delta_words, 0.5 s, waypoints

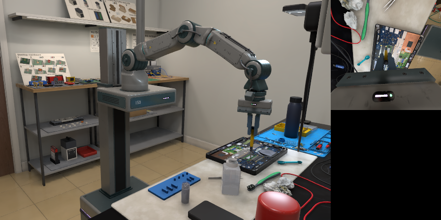R 325 279 881, 2 100 0, -89 2 46, 10. Base. Camera 409, 1 23 97, 100 -2 0

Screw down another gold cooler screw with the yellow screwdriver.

R left 4 down 2 away 5 tipaway 1 cw 63 close 10 B500500500
